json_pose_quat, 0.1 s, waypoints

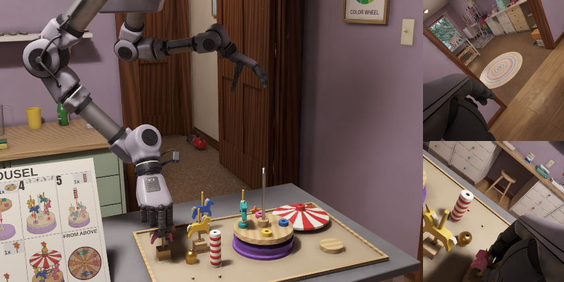R 63 -327 82, -2 6 -100, 30 -95 -6, 7, tips 15 36 124, 21 58 125, 5 56 126, -11 40 63, -27 38 57. L 359 351 311, 7 0 -100, -100 -2 -7, 96, tips 15 12 123, 26 -105 124, 5 -106 125, -16 -106 122, -40 -102 103. Base. Camera 139 -1402 612, 4 96 -28, 100 -5 -2
{"right": {"position": [0.063, -0.327, 0.082], "rotation": [0.030, -0.988, -0.150, 0.006], "gripper": 0.007, "thumb": [0.015, 0.036, 0.124], "index": [0.021, 0.058, 0.125], "middle": [0.005, 0.056, 0.126], "ring": [-0.011, 0.040, 0.063], "little": [-0.027, 0.038, 0.057]}, "left": {"position": [0.359, 0.351, 0.311], "rotation": [0.025, -0.713, 0.701, -0.028], "gripper": 0.096, "thumb": [0.015, 0.012, 0.123], "index": [0.026, -0.105, 0.124], "middle": [0.005, -0.106, 0.125], "ring": [-0.016, -0.106, 0.122], "little": [-0.040, -0.102, 0.103]}, "base": [0.000, 0.000, 0.000]}

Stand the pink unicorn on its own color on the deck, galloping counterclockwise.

{"right": {"position": [0.063, -0.327, 0.089], "rotation": [0.029, -0.988, -0.151, 0.005], "gripper": 0.000, "thumb": [0.017, 0.057, 0.115], "index": [0.020, 0.048, 0.121], "middle": [0.005, 0.043, 0.119], "ring": [-0.011, 0.040, 0.059], "little": [-0.027, 0.038, 0.054]}, "left": {"rotation": [0.020, -0.713, 0.700, -0.024]}, "base": [0.000, 0.000, -0.001]}
